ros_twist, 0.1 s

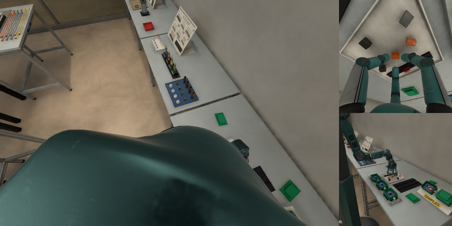R 327 -313 37, 17 2 -98, 41 91 9, 32, tips 0 -24 153, 21 12 152, -21 12 153. Base. Camera 86 26 859, 39 19 -90, 43 -90 0

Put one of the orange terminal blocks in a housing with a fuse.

twist: {linear: {x: 0.006, y: 0.002, z: -0.020}, angular: {x: 0.00, y: 0.00, z: 0.00}}
gripper: {position: 0.032}
thumb: {thumb_x: 0.000, thumb_y: 0.000, thumb_z: 0.000}
index: {index_x: 0.000, index_y: 0.000, index_z: 0.000}
middle: {middle_x: 0.000, middle_y: 0.000, middle_z: 0.000}
cmd_vel: {linear: {x: 0.000, y: 0.000}, angular: {z: 0.00}}
